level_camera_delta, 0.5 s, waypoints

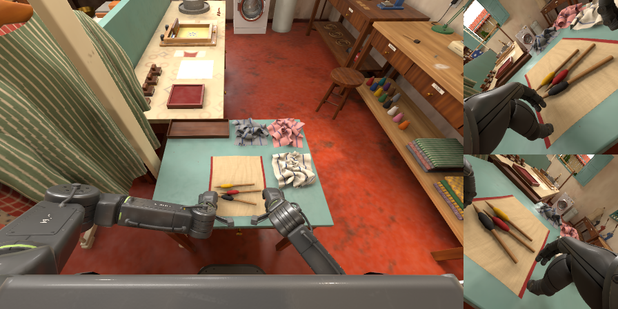R 128 646 241, 1 100 5, 0 -5 100, 35, tips 13 15 105, 20 61 106, 5 63 105, -9 34 55, -18 33 50. L -67 673 240, 0 100 4, 0 4 -100, 30, tips 13 -18 105, 20 -60 106, 6 -61 106, -8 -34 56, -18 -33 50. Base. Head 0 54. Camera 1500, 0 81 58, 100 0 0

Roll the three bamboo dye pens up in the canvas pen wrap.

R495521496499500500495t500503500i500499500m500497499r501500500l501499501 L500504499500500500501t500501500i500500500m500500500r500500500l500500500 B500500500 E501500
